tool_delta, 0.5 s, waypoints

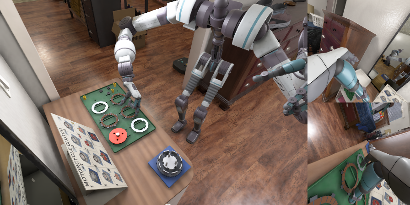R -117 849 733, -34 82 -45, 79 -1 -61, 79, tips 22 -9 153, 21 125 154, 9 54 93. L 381 342 382, -82 54 -19, -17 9 98, 119, tips 21 13 152, 30 -130 154, 6 -130 154. Base. Camera 899, 4 73 68, 100 -5 0

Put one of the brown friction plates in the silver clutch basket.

R518500524500500499499t500500500i500500501m500500500 L500500500 B500500500
